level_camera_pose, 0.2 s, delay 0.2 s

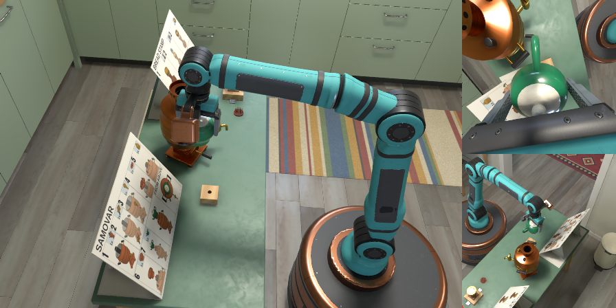R -65 880 878, 0 100 -1, 97 0 -24, 102. Base. Camera 1194, 3 75 66, 100 -4 0
R484720469500600499597500476102 B500500500

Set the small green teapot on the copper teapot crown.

R479701490500600500600500509092
